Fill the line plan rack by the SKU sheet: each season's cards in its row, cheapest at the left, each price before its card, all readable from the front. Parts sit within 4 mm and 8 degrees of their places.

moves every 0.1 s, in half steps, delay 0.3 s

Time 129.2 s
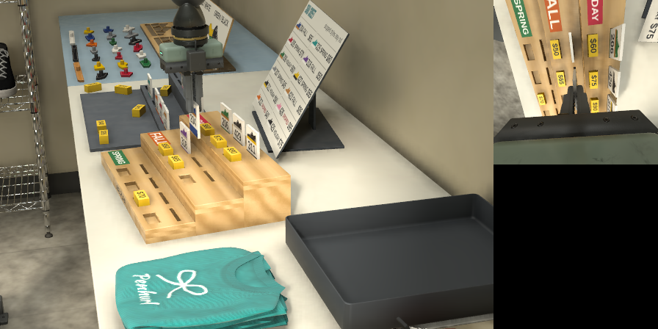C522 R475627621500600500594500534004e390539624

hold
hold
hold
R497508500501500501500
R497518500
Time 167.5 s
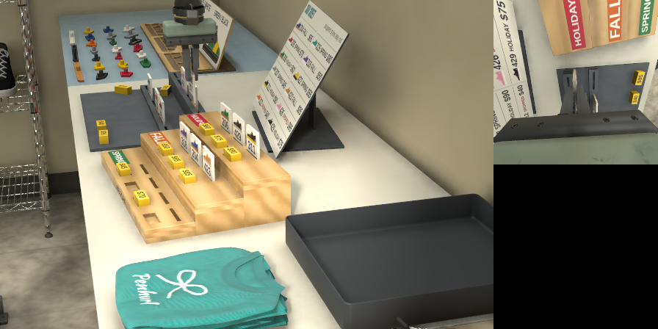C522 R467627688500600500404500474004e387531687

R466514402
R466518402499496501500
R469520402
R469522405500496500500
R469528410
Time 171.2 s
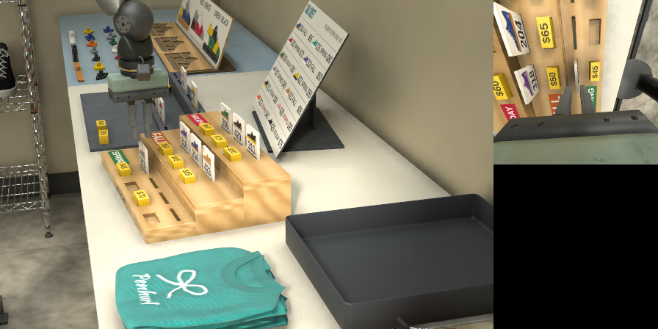C522 R446643637500600500408500462015e385522660

R477506607500488500500
R477508607500488500500
R477508607500488500500
R475508608500488500500
R477506607500488500500
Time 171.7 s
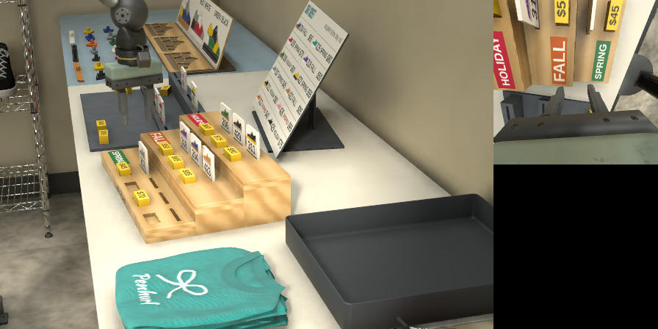C522 R441644662500600500413500451042e380518674

R477506607500488500500
R477508607500488500500
R477508607500486500500
R477508607501486501500
R477506607501488501500
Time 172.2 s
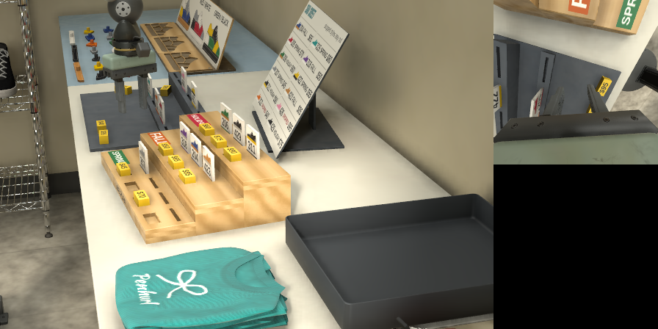C522 R433646695500600500420500441042e375518690

R478506608500488500500
R477508607500488500500
R477508607501488499500
R475508606501488499500
R475506606500488500500
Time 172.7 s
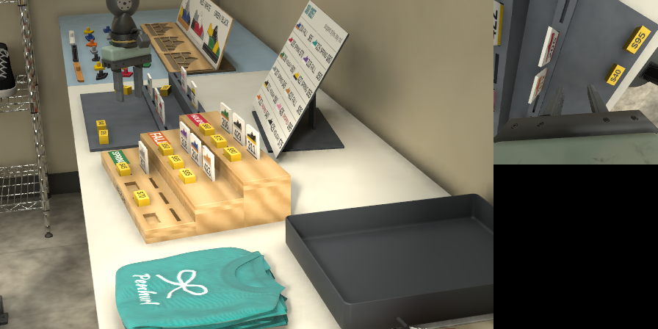C522 R426648725500600500428499431042e370522705

R477508607500486500500
R478508608500486500500
R477508607500488500500
R476506601500488500500
R479506593501488499500
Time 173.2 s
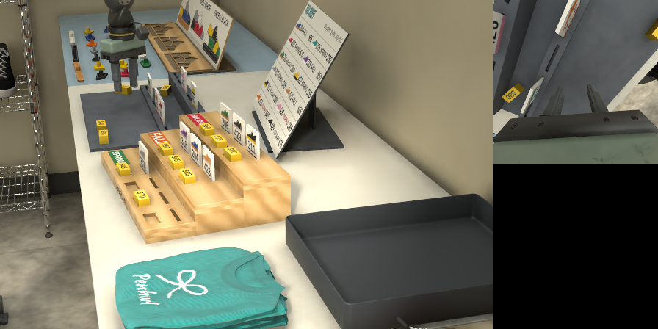C522 R420650755500600500437500423042e364530719

R484506578503488500500
R488504560501488501500
R491502541500490500500
R492502526
hold
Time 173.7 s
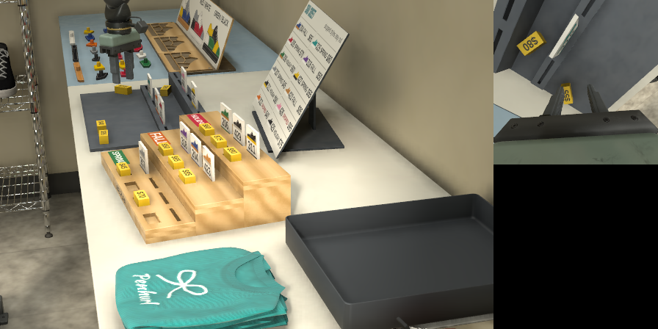C522 R414652782500600500446500416042e361541730

R501500501
hold
hold
R503514497500498500500
R501528496
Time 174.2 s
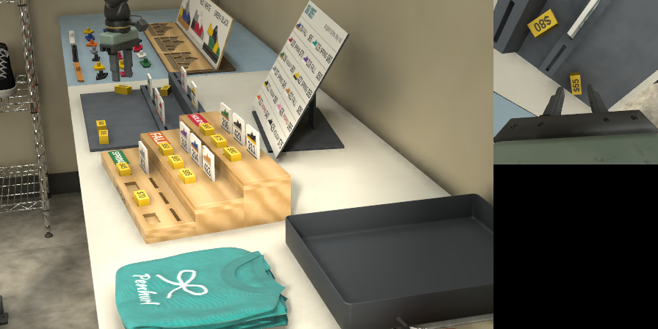C522 R412652788500600500450500413042e360545733

R500532497
R501526499
R501518501
R500512500
hold
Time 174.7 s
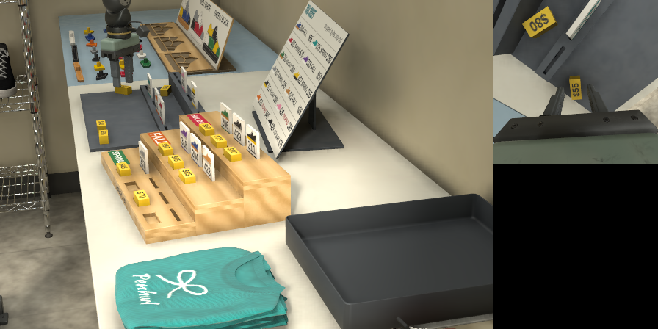C522 R412657788500600500451500413042e361548733

R500502500
R500500500500500500471
hold
hold
hold
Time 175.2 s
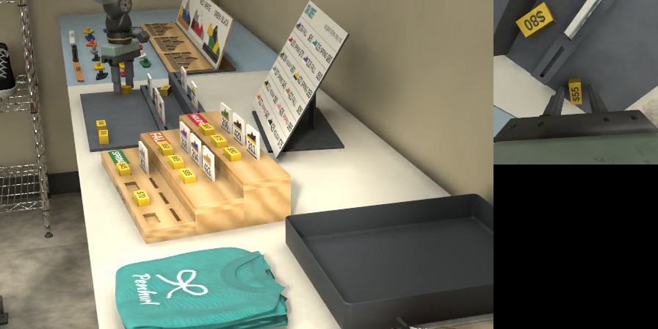C522 R412660787500600500451500413042e361550734

R500496500
R501482499
R501466493
R503462476500504500500
R507468454500510500500
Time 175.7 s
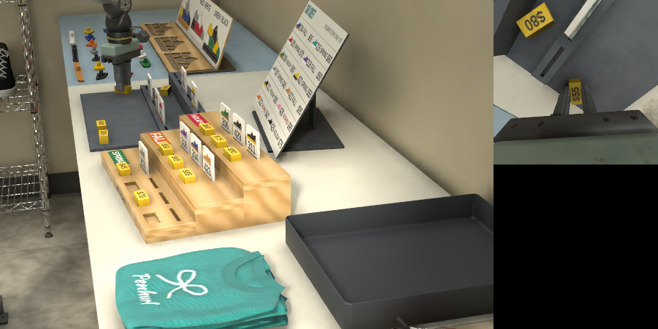C522 R412659787500600500451500413019e361549734

R513480430500510500500
R517486409500510500500
R519488395500512500500
R518490393499512501500
R518490393499510501500
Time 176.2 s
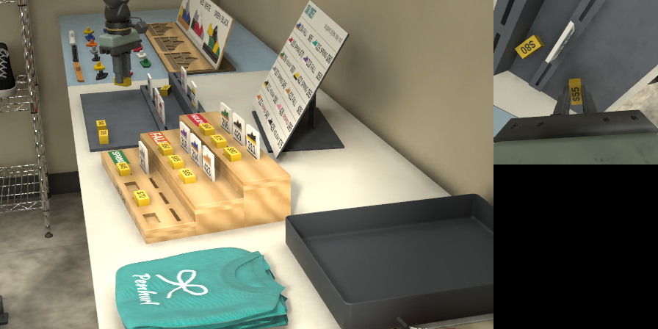C522 R415651775500600500446500416019e361539728

R521490393500510500500
R519488392500512500500
R519490392499512501500
R519490395499510501500
R519490395500510500500
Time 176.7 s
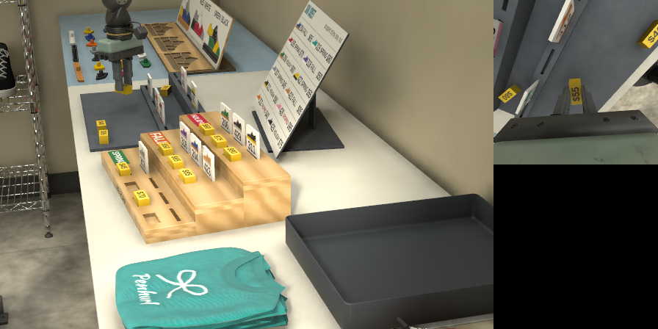C522 R420649748500600500438500422019e365526715

R519488392500510500500
R519488392500510500500
R518490393499512499500
R518490393497512500500
R519490392499510501500
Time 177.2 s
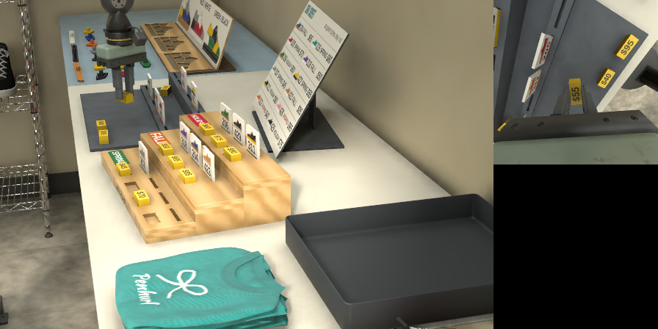C522 R426645715500600501429500430019e369518700

R521490393500510500500
R519488395500512500500
R518490393500512500500
R519490392500510500500
R519490392500510500500
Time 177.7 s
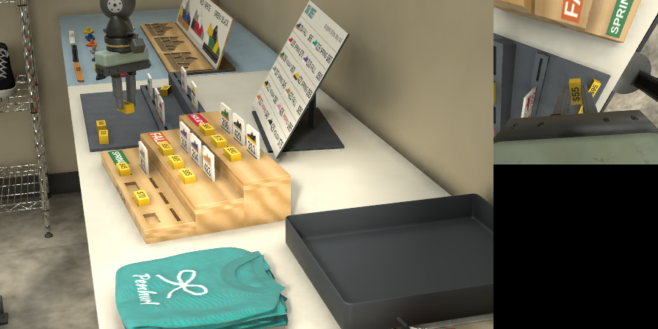C522 R431642685500600500422500438019e373514685

R521490393500510500500
R519490395500510500500
R518490393499512499500
R519494392499512499500
R519504392500510500500
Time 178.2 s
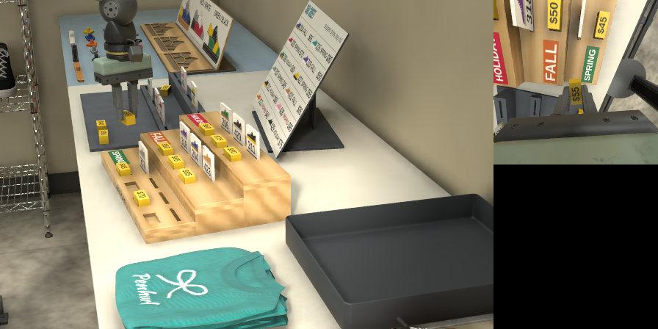C522 R437639655500600501416500446019e377514670

R519514395500510500500
R517528400500512500500
R517538409499512499500
R515540426499510499500
R509538443500510500500
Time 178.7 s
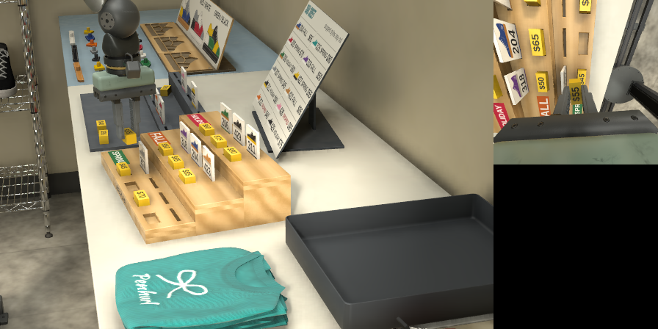C522 R442641625500600500411500455019e383518655

R507532463500508500500
R504526479499506499500
R500514492
R500504497500502500500
hold
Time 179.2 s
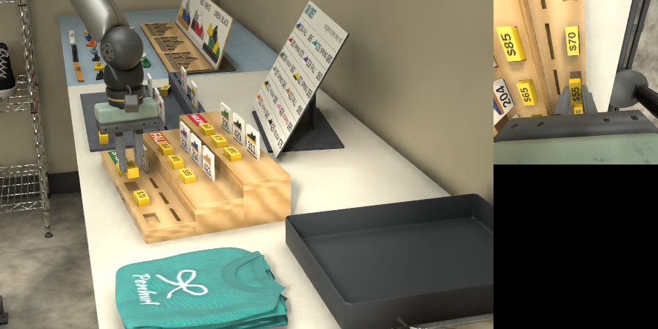C522 R445651609500600500407500464019e390529644

hold
R501510501
R503520500
R501522499
R500518500
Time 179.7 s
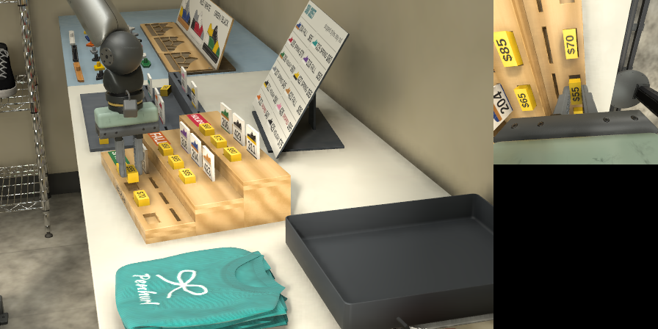C522 R445652608500600500406500465019e390531643

R499514501
R500508500
R500504500
hold
hold
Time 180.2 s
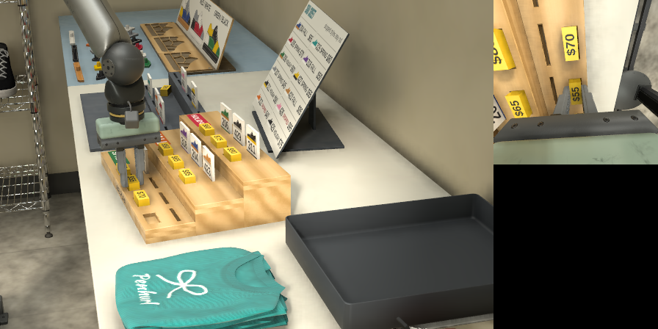C522 R445657608500600500406500465019e392534643

R500500500500500500523
hold
hold
hold
R500490503
R500472506
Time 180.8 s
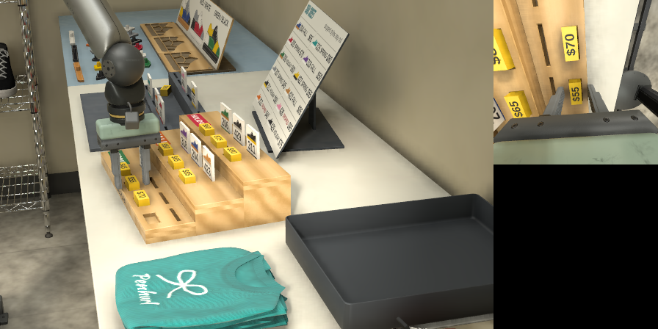C522 R445657608500600500406500465042e393534643

R503454520
R508442541501502501500
R515440560
R515448577499502501500
R517462590499502501485
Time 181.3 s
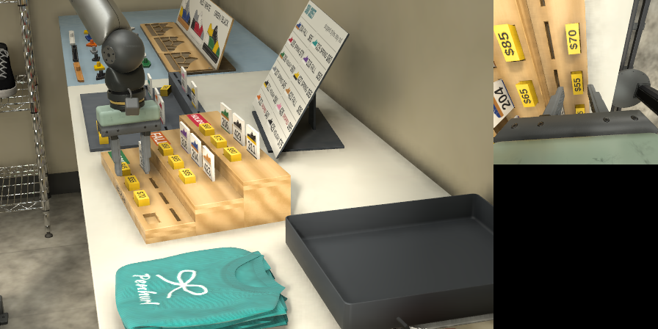C522 R446650611500600500406500465042e391530645

R520480601500502500500
R522490605500504500500
R522492608
R522492608500502500500
R522494608501502499500
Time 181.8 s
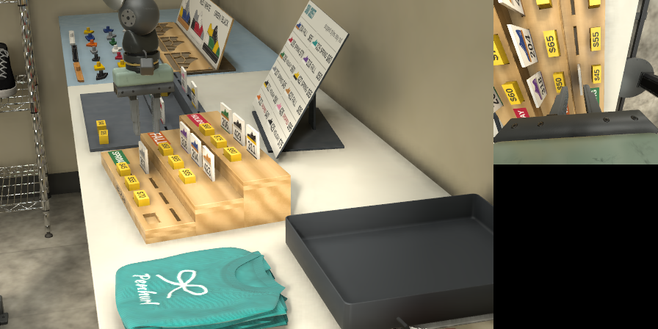C522 R451639635500600500405500468027e386523659

R522494608501502499500
R520492607500502500500
R520492607500504500500
R522492608
R522494608500502500500
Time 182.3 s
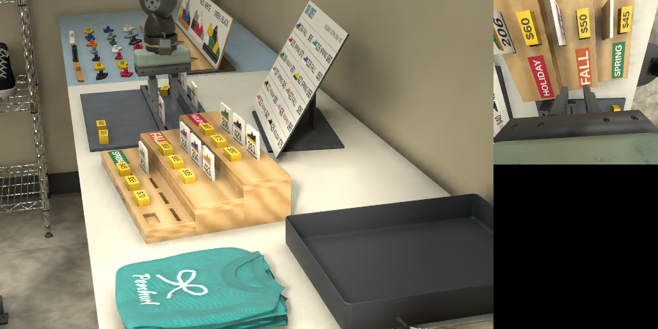C522 R456637663500600500405500470027e385524676

R522494608500502500500
R520492607
R520492604501502499500
R519494594500504500500
R517496579
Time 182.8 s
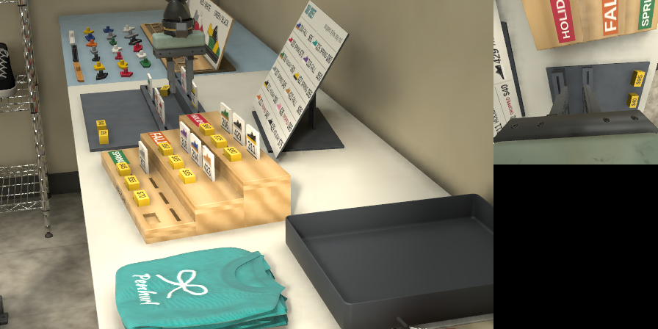C522 R462635696500600499404500472027e385529690

R513496559501502499500
R508496541
R504498525
R503500511
hold
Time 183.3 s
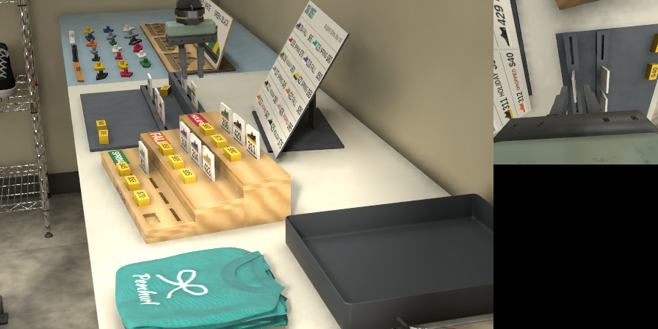C522 R467633718500600500403500475027e385538700

hold
hold
R499518499501502501500
R498536496
R498542496
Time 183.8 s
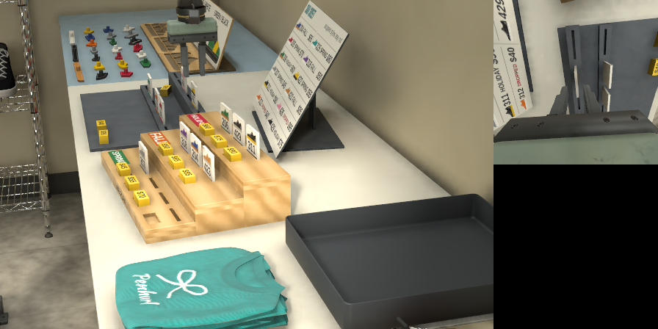C522 R467633720500600500403500475027e386539702

R499534499
R500522500
R500514500
R500508500
hold
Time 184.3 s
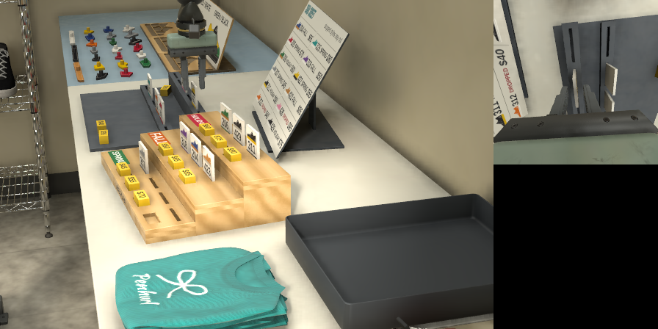C522 R467642719500600500403500476027e387543702

hold
R500498500499500501473
hold
hold
hold
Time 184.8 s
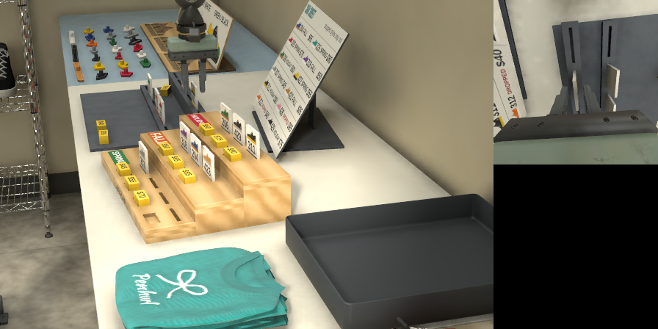C522 R467643719500600500403500476026e388544702

R500498500
R500482500
R500464500
R498448496
R498442487500498500500
R495452465
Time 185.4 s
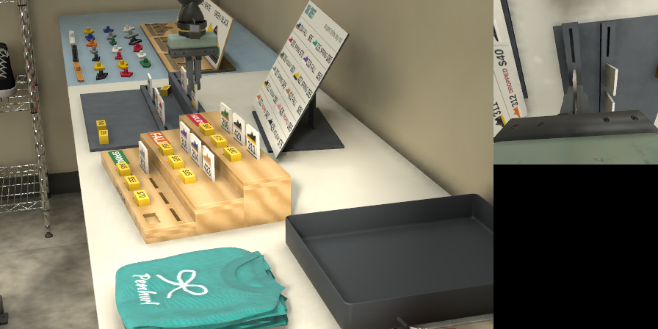C522 R467640719499600500403499476004e388543702

R492468441500498500500
R493476420
R488478404500498500500
R488480399
R488480396500498500500
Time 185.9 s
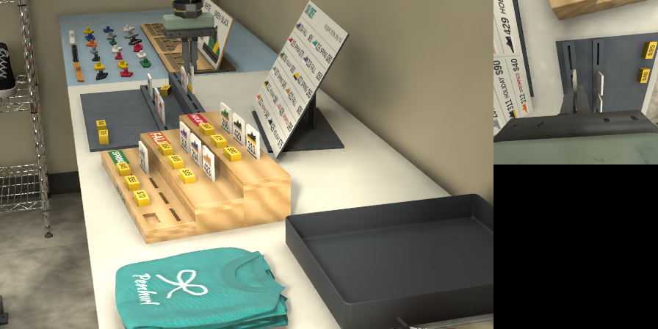C522 R466628710500600500403500474004e384534698

R488484396499496501500
R488486396
R488494396500498500500
R487500394500498500500
R488504396500498500500
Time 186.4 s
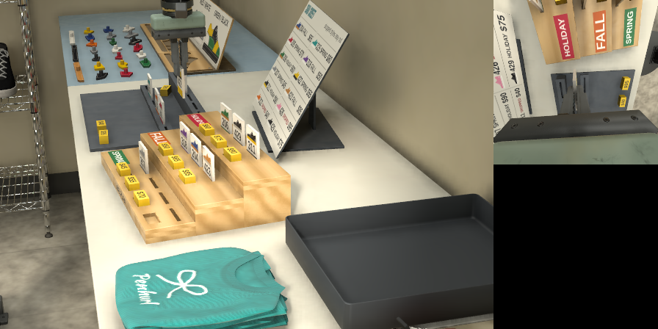C522 R462623681500600500404500472004e382523685

R488508396
R488508396500498500500
R488508396
R488508396499498499500
R488508396499496499500
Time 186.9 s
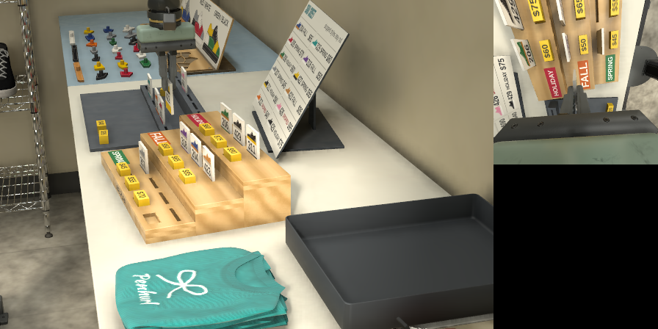C522 R459624651500600500405500470004e383520671

R488508401
R490514411500498500500
R492530430
R494548448500498500500
R498558468
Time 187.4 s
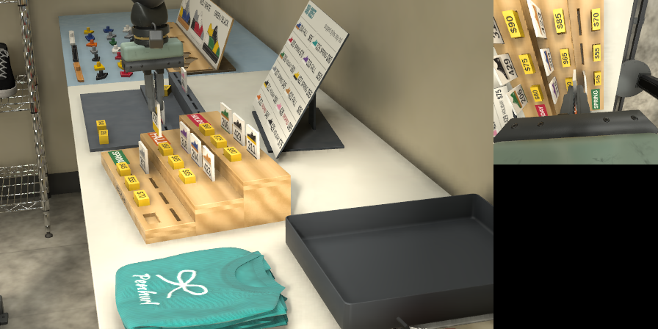C522 R456626625500600500405500468004e385521657

R499556480499498499500
R498546490499498499500
R498534496500498500500
R500516500
hold
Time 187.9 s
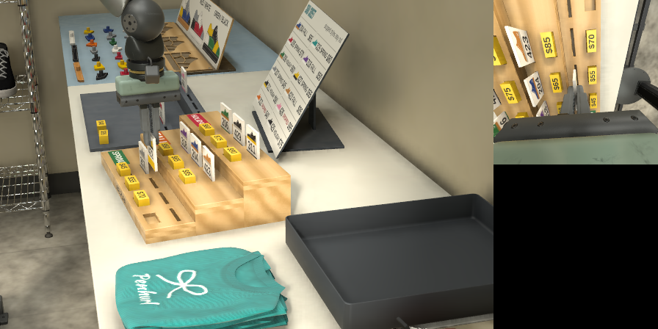C522 R455640612500600500406500466004e390528648

hold
hold
R501510499
R501518499
R501522499
R500520500500502500500
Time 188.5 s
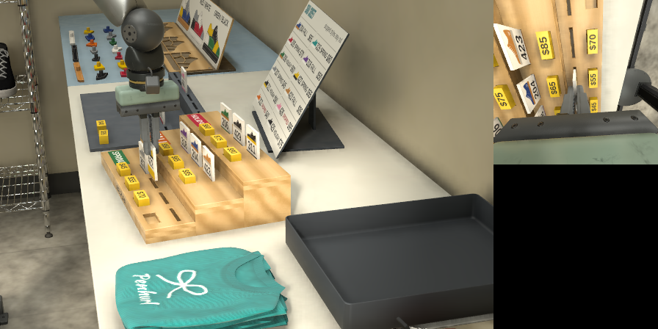C522 R455643612500600500406500465004e391530647

R499520499
R500520500
R500512500
R500506500
R500504500
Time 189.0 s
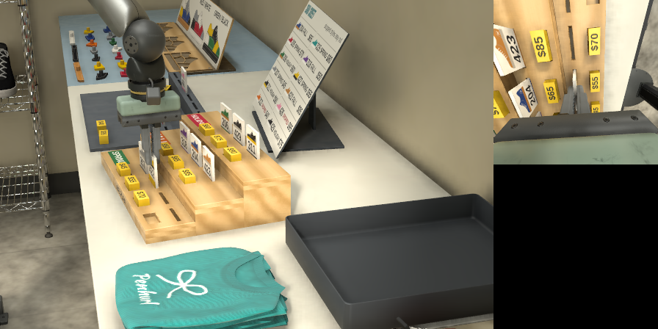C522 R455648612500600500406500466004e393534647

hold
hold
R500502500500500500510
R500502500500500500506
hold
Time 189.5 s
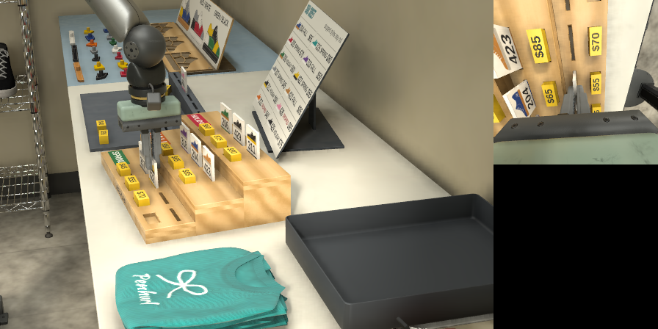C522 R455650612500600500406500466004e394535646

hold
R500490500500500500505
R500474500
R499458510
R498450526
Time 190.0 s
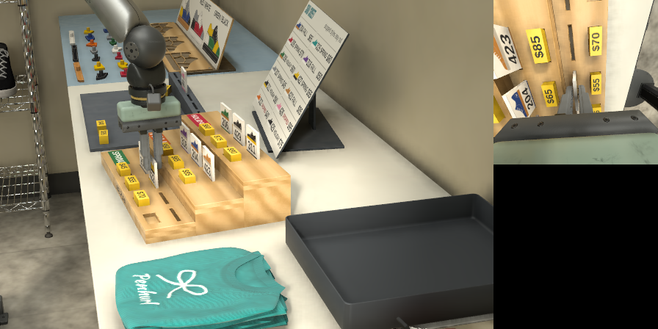C522 R455650612500600500406500466010e394535646

R496456548500502500500
R497474571
R496490589499502501512
R493500598
R493502601501502501500
